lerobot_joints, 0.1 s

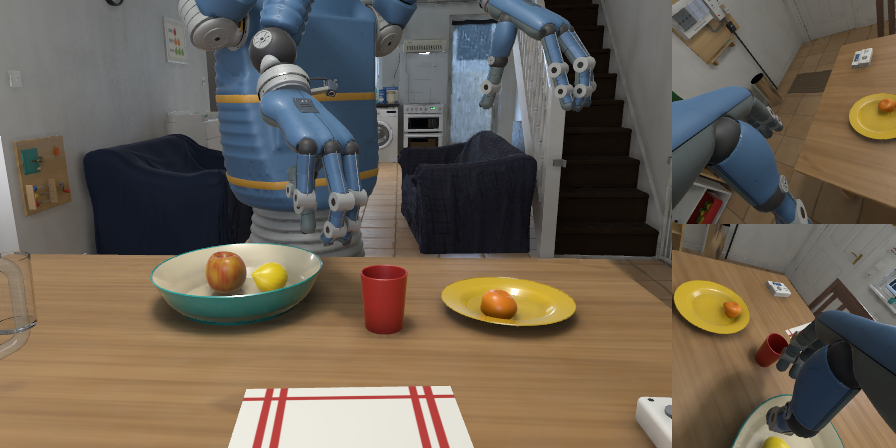R joints 127 -12 -26 120 -31 33 43, 643 -430 883, 2 -8 -100, 99 -16 3, 66, tips 26 29 198, 42 121 200, 11 121 199, -19 65 106. L joints 141 6 35 106 92 35 -88, 701 48 1069, 0 0 -100, -100 0 0, 154, tips 26 17 196, 37 -167 198, 7 -168 200, -22 -169 194. Torso joints 280. Camera 1300 -939 1086, -75 62 -24, 64 77 -2
{"right_j1.pos": 127.0, "right_j2.pos": -11.9, "right_j3.pos": -26.1, "right_j4.pos": 119.8, "right_j5.pos": -31.5, "right_j6.pos": 33.3, "right_j7.pos": 43.4, "right_grip.pos": 43, "right_thumb_x.pos": 26.1, "right_thumb_y.pos": 28.5, "right_thumb_z.pos": 197.8, "right_index_x.pos": 41.7, "right_index_y.pos": 120.7, "right_index_z.pos": 199.8, "right_middle_x.pos": 11.4, "right_middle_y.pos": 121.1, "right_middle_z.pos": 199.3, "right_ring_x.pos": -18.5, "right_ring_y.pos": 64.8, "right_ring_z.pos": 106.3, "left_j1.pos": 141.1, "left_j2.pos": 5.8, "left_j3.pos": 35.0, "left_j4.pos": 105.6, "left_j5.pos": 91.9, "left_j6.pos": 35.3, "left_j7.pos": -88.4, "left_grip.pos": 100, "left_thumb_x.pos": 26.4, "left_thumb_y.pos": 17.3, "left_thumb_z.pos": 196.4, "left_index_x.pos": 37.1, "left_index_y.pos": -167.1, "left_index_z.pos": 198.5, "left_middle_x.pos": 7.1, "left_middle_y.pos": -167.7, "left_middle_z.pos": 199.6, "left_ring_x.pos": -22.1, "left_ring_y.pos": -168.6, "left_ring_z.pos": 193.7, "t1.pos": 279.5}

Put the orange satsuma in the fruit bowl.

{"right_j1.pos": 127.6, "right_j2.pos": -14.3, "right_j3.pos": -22.1, "right_j4.pos": 114.3, "right_j5.pos": -27.0, "right_j6.pos": 27.8, "right_j7.pos": 37.7, "right_grip.pos": 43, "right_thumb_x.pos": 26.1, "right_thumb_y.pos": 28.3, "right_thumb_z.pos": 197.8, "right_index_x.pos": 41.7, "right_index_y.pos": 120.8, "right_index_z.pos": 199.8, "right_middle_x.pos": 11.3, "right_middle_y.pos": 121.2, "right_middle_z.pos": 199.2, "right_ring_x.pos": -18.5, "right_ring_y.pos": 64.1, "right_ring_z.pos": 106.1, "left_j1.pos": 141.2, "left_j2.pos": 5.8, "left_j3.pos": 34.9, "left_j4.pos": 105.7, "left_j5.pos": 91.7, "left_j6.pos": 35.2, "left_j7.pos": -88.1, "left_grip.pos": 100, "left_thumb_x.pos": 26.4, "left_thumb_y.pos": 17.3, "left_thumb_z.pos": 196.4, "left_index_x.pos": 37.1, "left_index_y.pos": -167.1, "left_index_z.pos": 198.5, "left_middle_x.pos": 7.1, "left_middle_y.pos": -167.7, "left_middle_z.pos": 199.6, "left_ring_x.pos": -22.1, "left_ring_y.pos": -168.6, "left_ring_z.pos": 193.7, "t1.pos": 280.2}
